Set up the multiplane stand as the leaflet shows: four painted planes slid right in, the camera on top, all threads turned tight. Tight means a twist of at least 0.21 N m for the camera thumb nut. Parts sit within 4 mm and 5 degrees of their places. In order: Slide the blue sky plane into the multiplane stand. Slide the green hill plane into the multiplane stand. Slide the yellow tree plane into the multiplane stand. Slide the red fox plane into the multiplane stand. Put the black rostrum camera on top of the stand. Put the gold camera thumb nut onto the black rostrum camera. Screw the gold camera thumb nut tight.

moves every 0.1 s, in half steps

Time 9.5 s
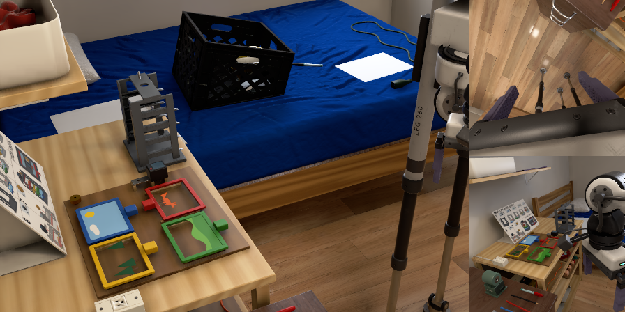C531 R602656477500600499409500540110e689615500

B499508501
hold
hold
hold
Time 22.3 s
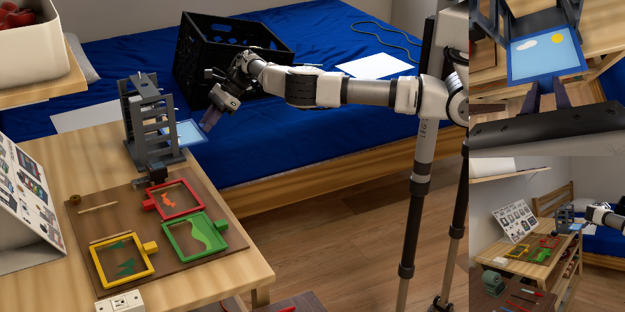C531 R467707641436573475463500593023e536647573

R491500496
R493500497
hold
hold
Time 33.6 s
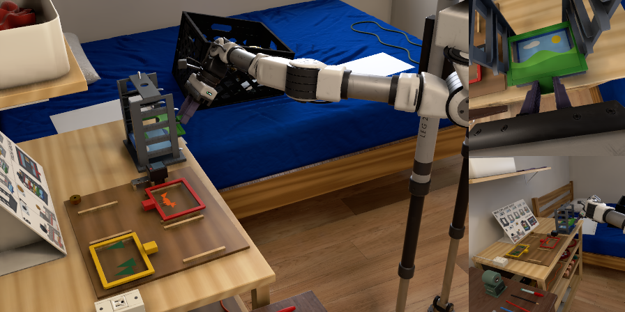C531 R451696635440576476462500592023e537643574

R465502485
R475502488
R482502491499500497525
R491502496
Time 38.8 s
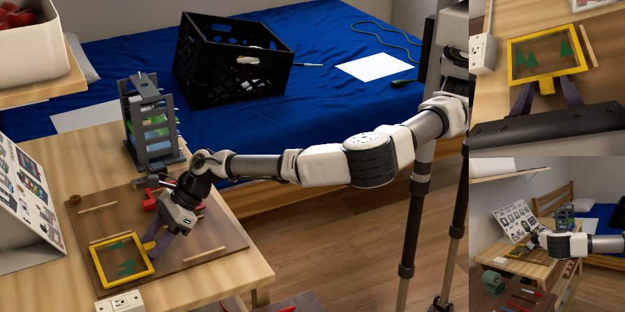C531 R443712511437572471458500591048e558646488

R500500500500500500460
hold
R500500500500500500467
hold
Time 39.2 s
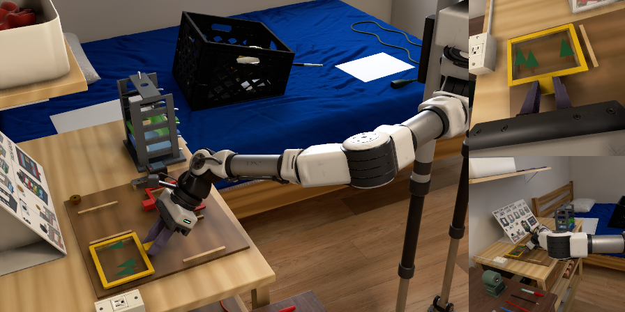C531 R443712511437572471458500591023e558646488

hold
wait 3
R500482500
R501464503
R509450514
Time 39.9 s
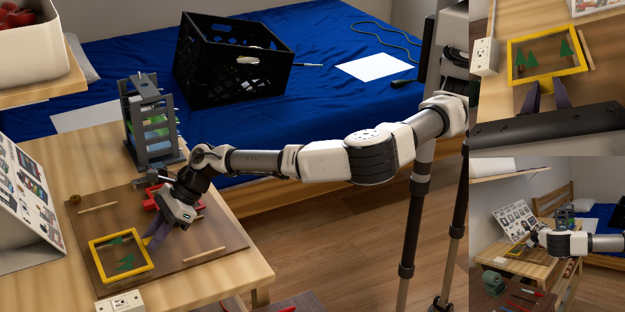C531 R443707511437572471458500591023e558644488

R520450531e505464498
R535454554e501460503
R545460573500498500500
R551468586
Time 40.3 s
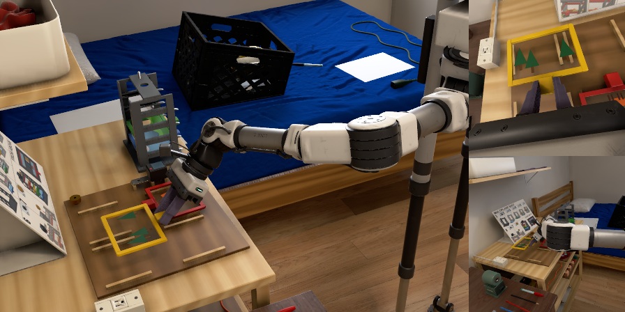C531 R451698524438572471458500591023e559637488

R553474591500498500500
R554482594
R556484594
R558488593e478484530
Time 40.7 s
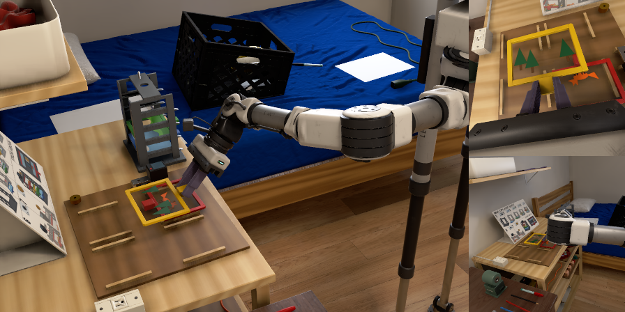C531 R463694543438573471457500590023e556633491

R561490592e476482534
R562492590
R562490590
R560490589
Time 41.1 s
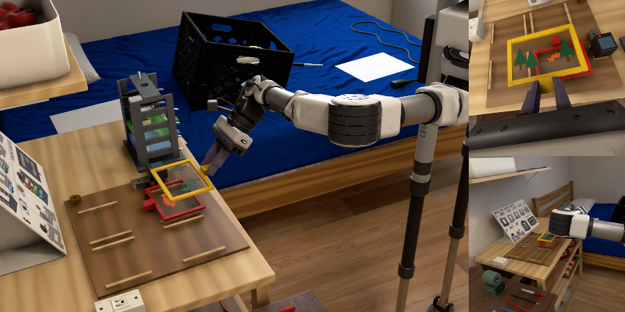C531 R476693562438573471457500590023e552630498

R559490591
R558492593
R556492594
R549490596
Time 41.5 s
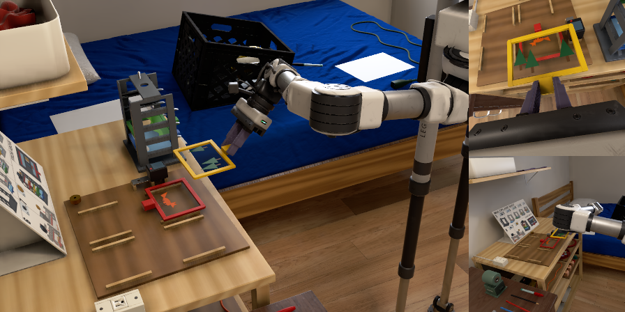C531 R488691581438573471457500590023e544630510

R544490598498502499500
R534490601
R524490604e471498598
R510490607500502500500
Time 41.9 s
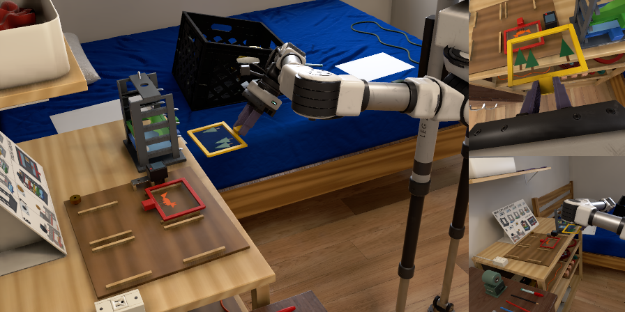C531 R495689603438573471458501591023e538630528

R497492608500504500500
R483492607
R469492604501504503500
R458494599
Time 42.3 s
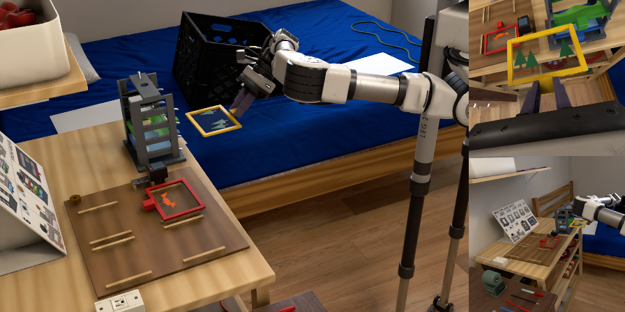C531 R491687625438573472460500591023e535632550

R451496595500504500500
R446496584500504500500
R448494574
R458494553501504503500
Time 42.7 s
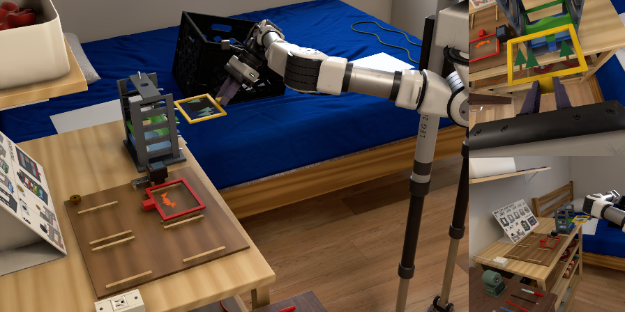C531 R481686643438573473461500592023e536635568

R473496532
R486498514
hold
hold
R498500499
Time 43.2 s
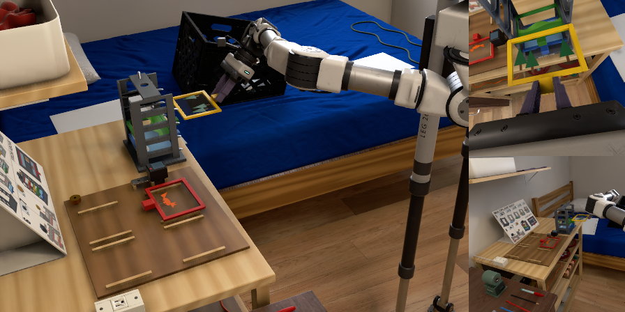C531 R478685646437573474462500593023e537635573

hold
R498500499
R491500496
R479500492500498500500
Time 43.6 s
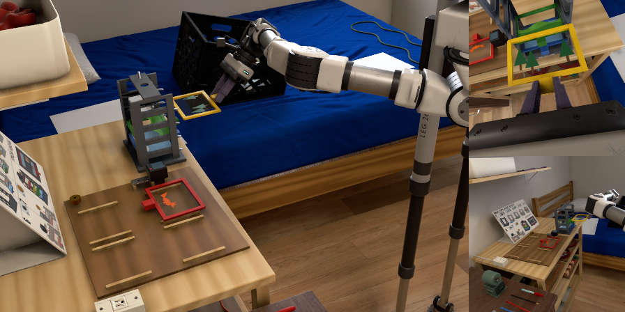C531 R477685645437573474462500593023e537635573

R474500490
R472500489
R471498487
R469500486
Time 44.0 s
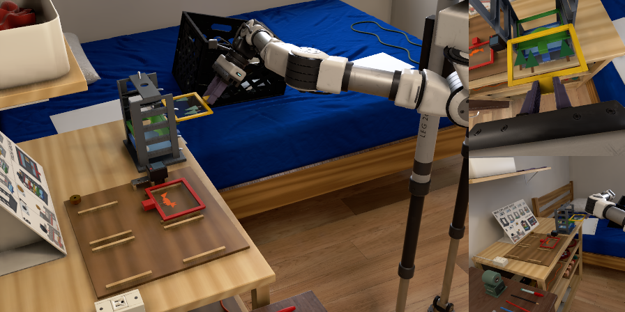C531 R471685643437573474462500592023e537636573

R460500482
R450502479
R445502477
R443502476
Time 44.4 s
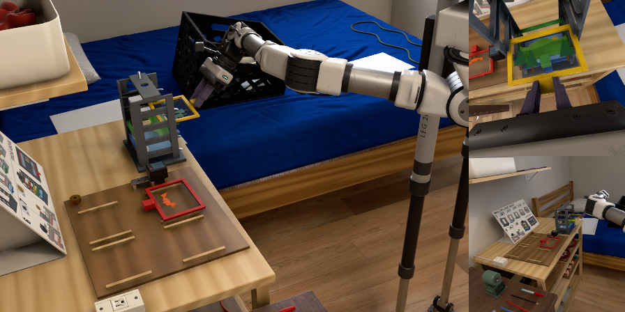C531 R461685639437573474461499592023e537637572

R443502476
R445502475
R454504480
R465504485
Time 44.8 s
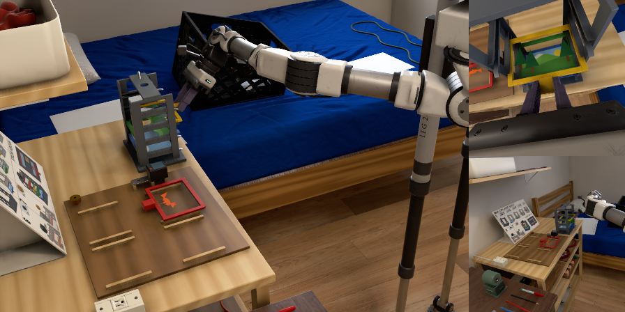C531 R450685634436572474462499592023e537639574

R475502488
R482502491499500497525
R491504495
hold
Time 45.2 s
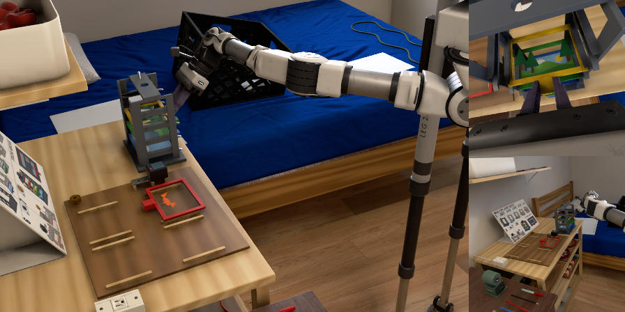C531 R446685633436573474462499592024e537640575

hold
hold
hold
R499498502
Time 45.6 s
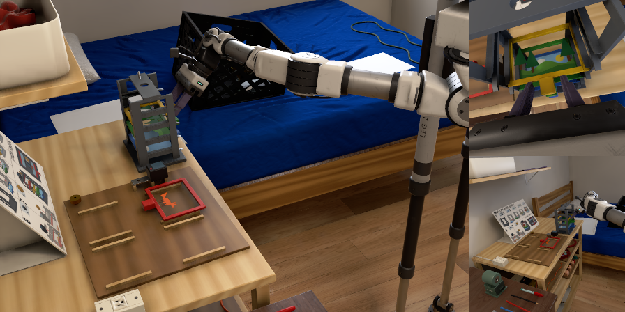C531 R446686632437573474462500592048e537640575

hold
hold
hold
R517492506
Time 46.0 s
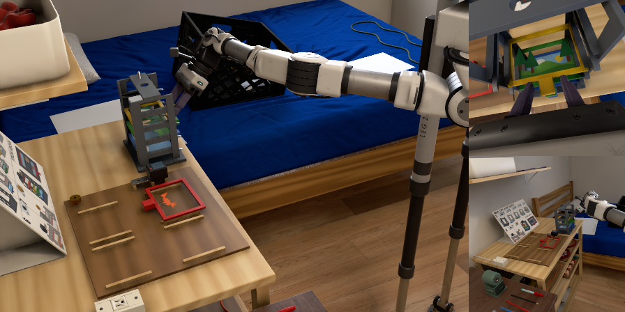C531 R446686633437573474462500592048e537640576

R532484510501502498500
R545480506502516494500
R547482495504532491500
R550490476504548484500
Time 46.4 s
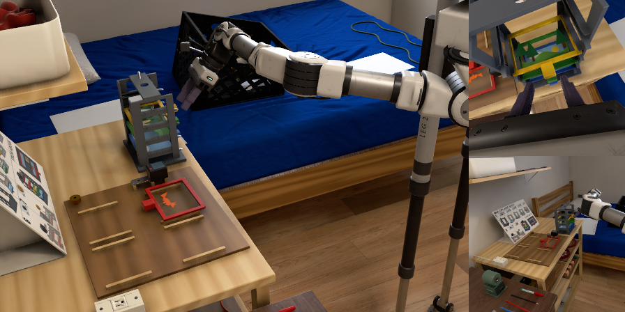C531 R456682633437576485477500597048e535636565

R549496461505558482500
R548502448503562482500
R545504438501564481500
R542506428498564482500
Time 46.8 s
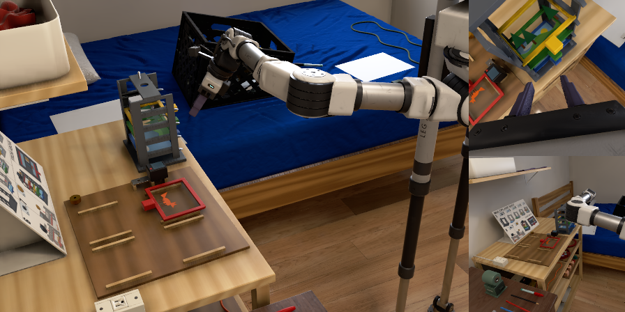C531 R466682622446583511521500598048e535634536

R543508420498564484500
R543510416497564486500
R543512411495564485500
R542510407494566487500
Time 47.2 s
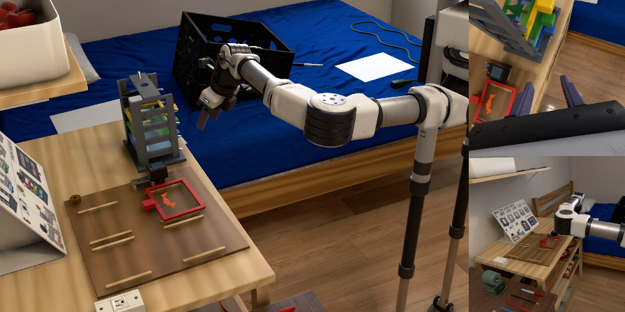C531 R474685604464589528562500579048e542637512

R542510402494566489500
R543510399493566491500
R543510399492566493500
R542510396494566493500
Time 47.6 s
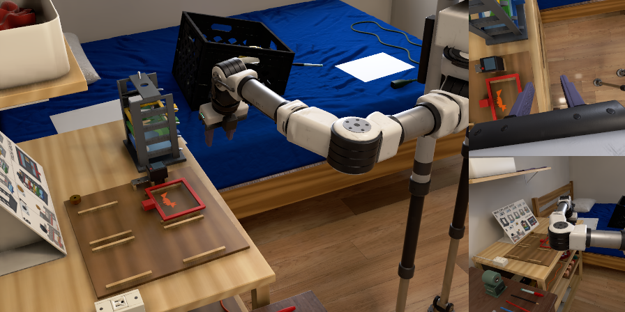C531 R483687583483592535591500542048e552642496

R543508394493566495500
R542508390493566497500
R540508389493566497500
R539508387493566497500
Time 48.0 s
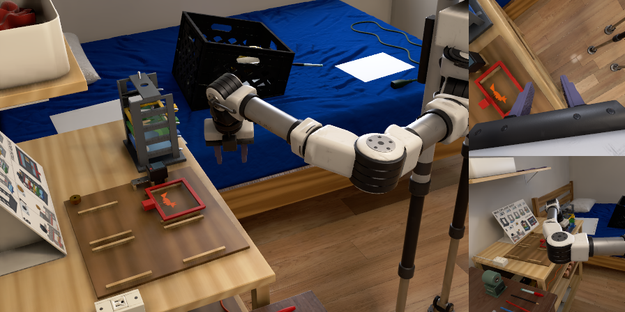C531 R492688560501594534600500496048e560646485

R537508386494566500500
R536508385494566500500
R534508383494564500500
R533508382495564502500
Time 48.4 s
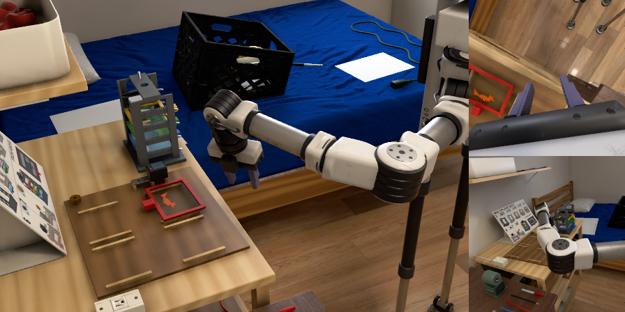C531 R499690536514596525588500452048e568647478

R530508383495564502500e535480475
R528508389497562503500e537458476
R524506398497556501500e533456481
R519504422497542501500e527470487
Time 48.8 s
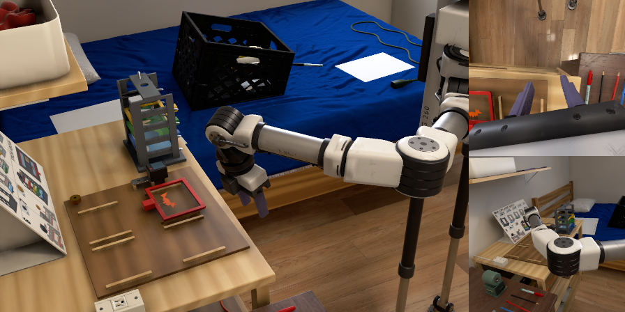C531 R504691514521597515560500420048e576641473

R513504449497528501500
R506500474497514501500
hold
R500500500500502500500
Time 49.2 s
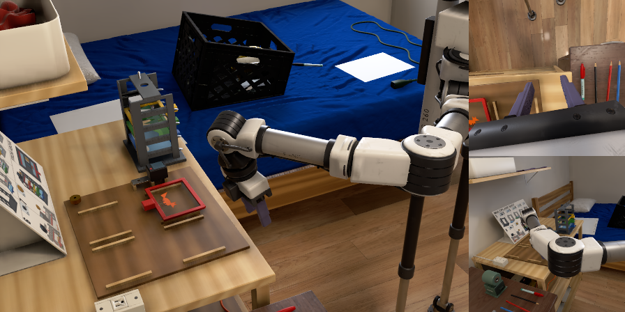C531 R505691509521597512553499415048e579639472

hold
hold
hold
B502497499
B504492498
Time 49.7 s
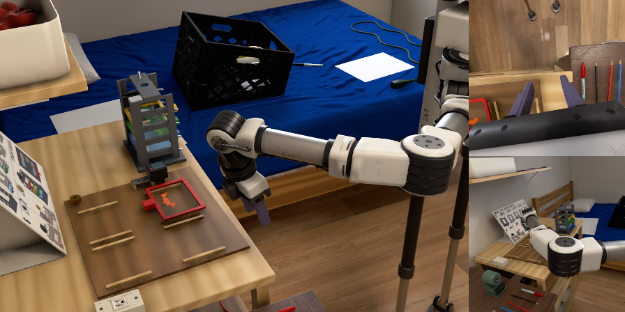C531 R504691509521597512552500415048e578640472

B508485496
B511478494
B514473493
B516468492
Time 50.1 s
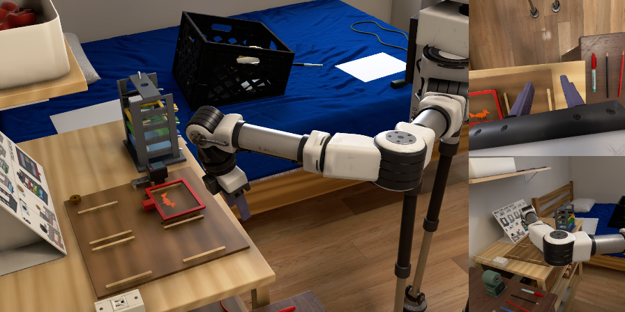C531 R493691516522597512550500414048e568640477

B518464490
B519461489
B521459489
B522457489
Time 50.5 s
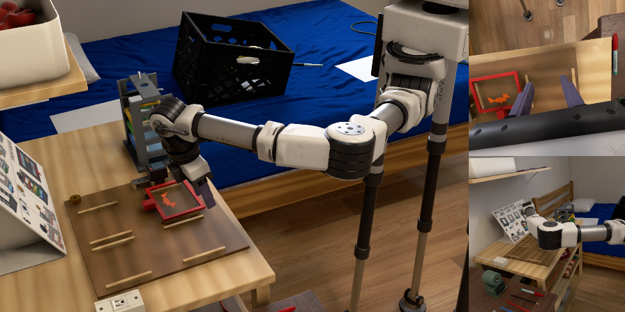C531 R473691528522597511548499412048e547640487

B522457488
B521458488
B520459489
B519462490
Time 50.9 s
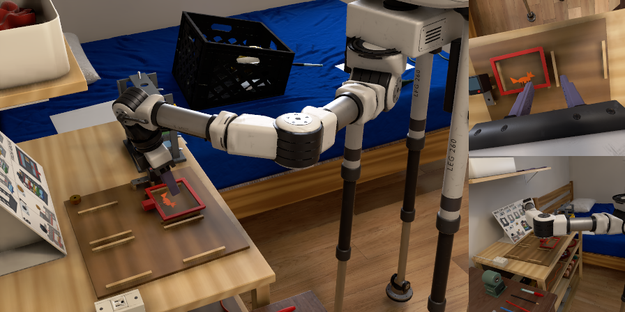C531 R453691542522597511545499411048e525640498

B517465491
B515470492
B513475493
B510481495
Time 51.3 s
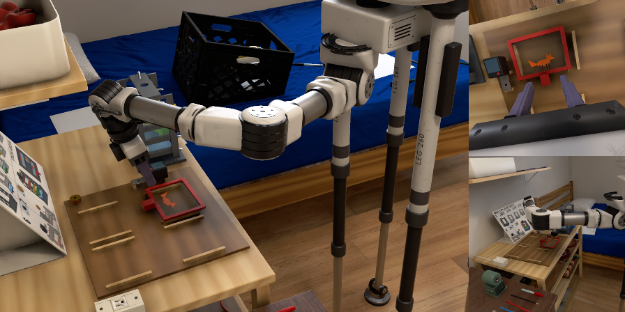C531 R439691552523597510543499410048e509640507

R501500498 B507487496
B503493498
hold
hold
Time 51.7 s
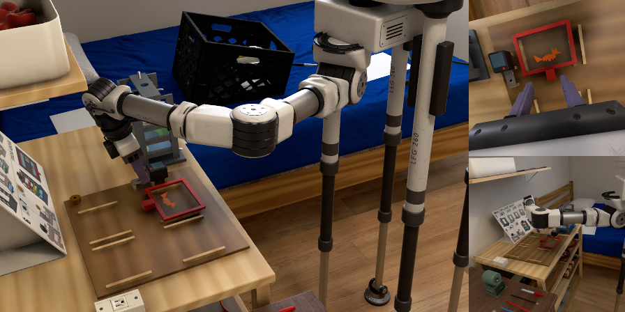C531 R436691554523597510542499409048e505640509

hold
hold
R500502500
R501516498
R501532496499498502500
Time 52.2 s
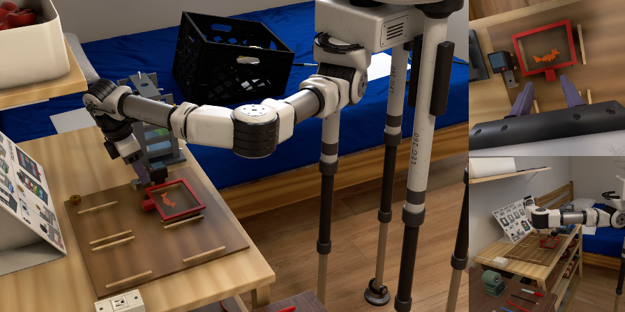C531 R436692554522597510542499409048e505640509

R501546496
R501552496499498504500
R501552496501498504500
R501548496
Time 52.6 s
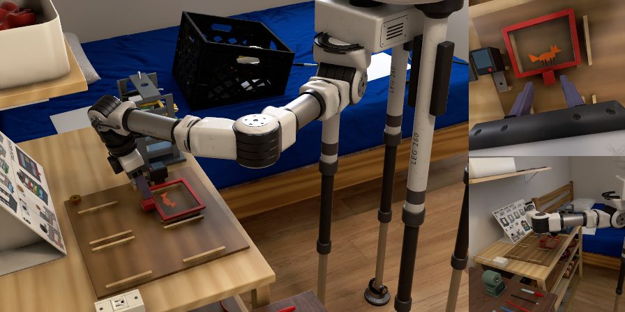C531 R437703553520597510544500410048e507645508

R502542499
R502538501
R502532501
R502526501
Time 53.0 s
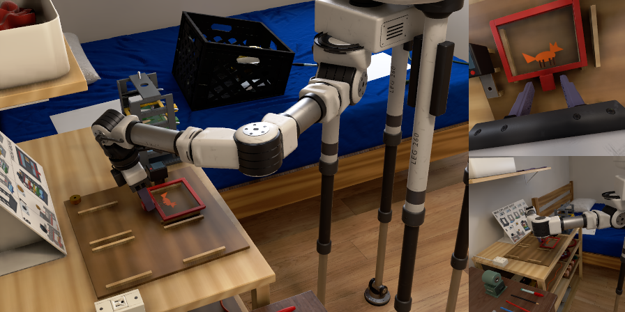C531 R437711553520597511544501410048e507650507

R501514502
hold
R500500500
R501500498500500500460
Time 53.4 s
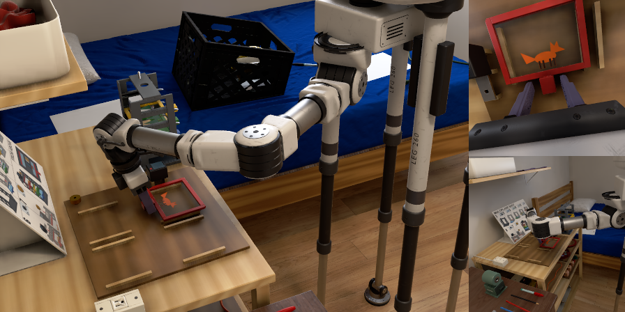C531 R437713553520597511544501410048e507651507

R500500500500500500460
R500500500500500500460
R500500500500500500460
R500500500500500500470
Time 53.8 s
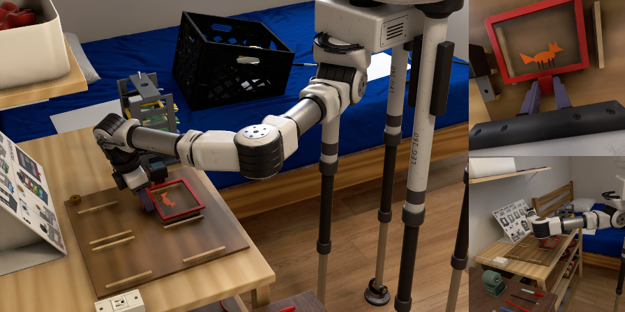C531 R437713553520597511544501410023e507651507

hold
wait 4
R500480500
R500460500500496500500
R503446503500486500500
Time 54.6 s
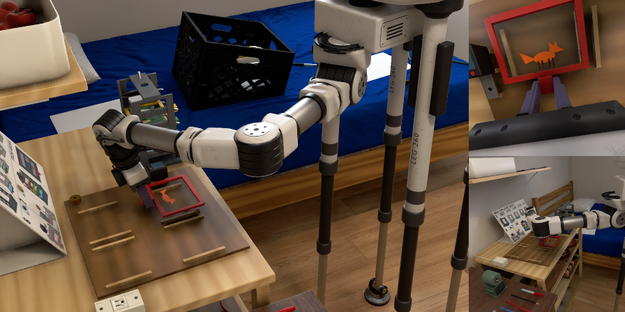C531 R437709553519598511545501411023e507648507

R509442506500472500500
R512438509500454500500
R517434513501442498500
R521430514501438498500
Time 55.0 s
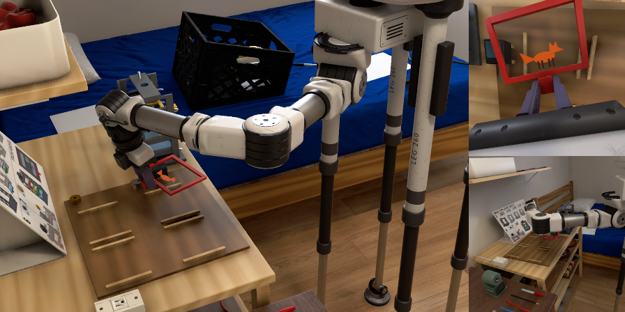C531 R440696555515598516570501428023e512642505

R525428517500438500500
R526424519498436499500
R527422524501436498500
R528422528501436498500
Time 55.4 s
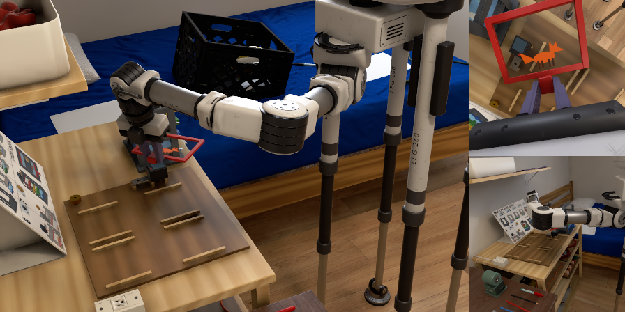C531 R445681559507598521594501467023e520633502

R529424532500436500500
R529426541500436500500
R527428548502436499500
R522436557501436498500e515446512
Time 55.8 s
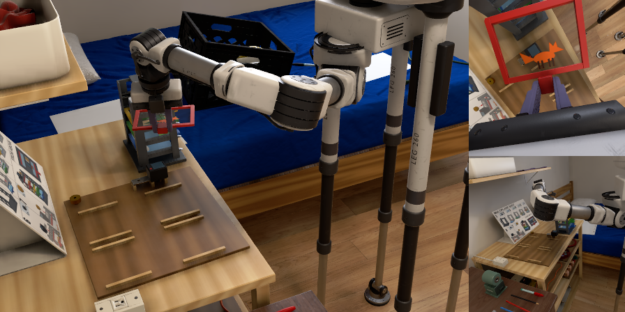C531 R451665567496597522599501513023e527620502

R520444567500436500500e493476513
R520454584500436500500e473488516
R519466594502438501500e455494523
R517476602500442500500e438494533
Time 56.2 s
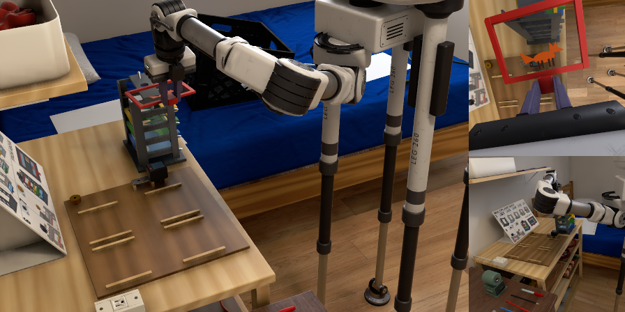C531 R456655584487597518583501556023e522615506

R517486608502444501500e427496543
R523494609502448501500e418502551
R528498608502452501500e418500559
R534500606500456500500e420496568
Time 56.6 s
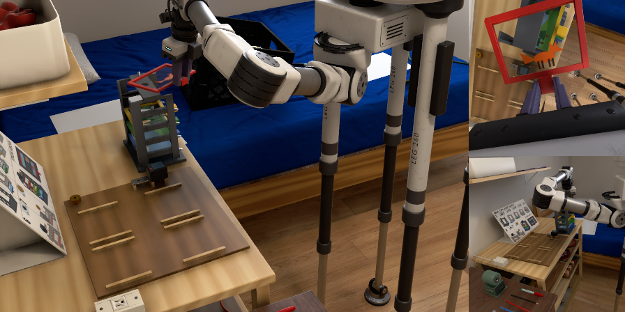C531 R461654607481597513556500583023e506614517

R542500602500456500500e424492577
R553500599501456502500e431488583
R560500594501454502500e435488591
R564508589502450501500e439490600
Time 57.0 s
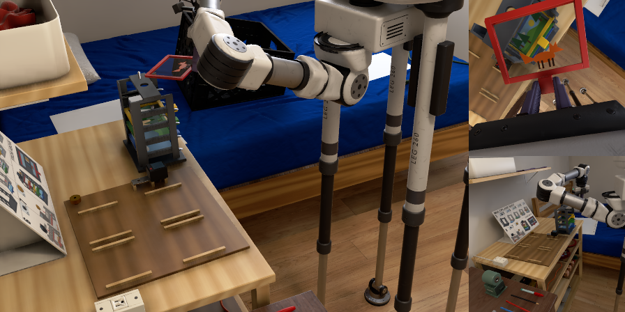C531 R472654628477597506527500596023e491612534

R563520583502444501500e448488604
R548542568502440501500e455498600
R528562553499440502500e459514586
R499578535500446500500e467522562
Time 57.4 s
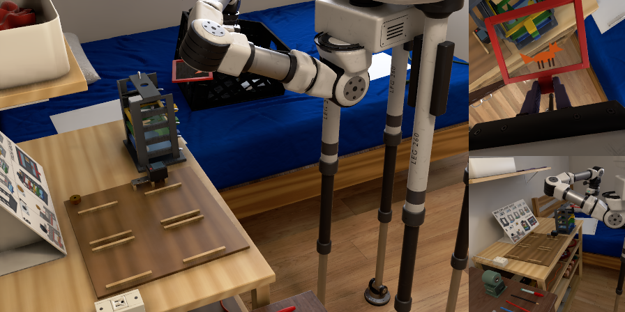C531 R482662642477597496485500599023e480612555

R478582521502456501500
R475564510502470501500
R482540506501484502500
R491518504499492502500
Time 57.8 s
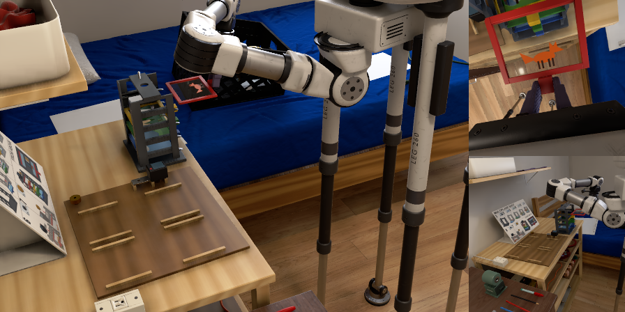C531 R478676645478597492463499593023e477615560

R498506501
R500500500500500500500
hold
R501498498
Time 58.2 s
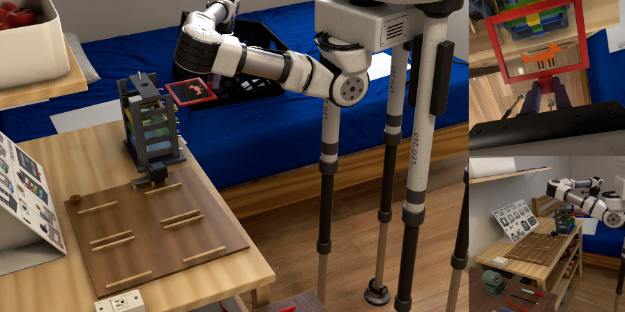C531 R477677646478597491461499592023e477616561

R503498497
R503498495
R492500492500498500500
R478500490
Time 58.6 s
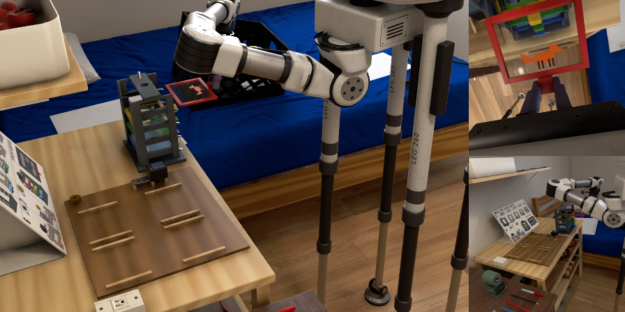C531 R477676645478597491461499592023e477616560

R470500488
R469500486
R463500482
R454500480
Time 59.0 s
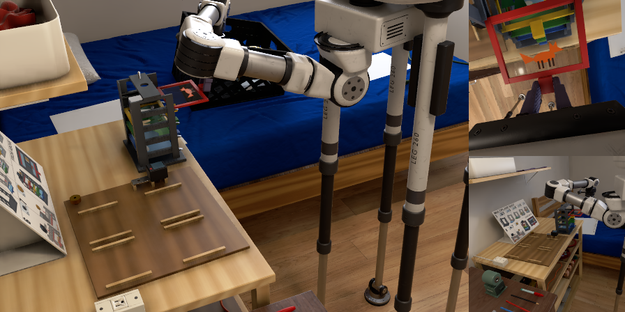C531 R470677642478597491461499592023e478617556

R444500477
R440500476
R441500474e503514480
R443500475
